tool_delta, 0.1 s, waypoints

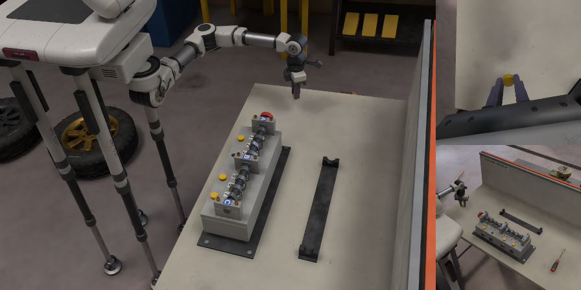R 193 1093 1446, 0 100 0, 18 0 -98, 22. Base. Camera 1997, -7 68 73, 99 11 0

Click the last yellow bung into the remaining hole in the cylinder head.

R436560439500499500490 B500500500
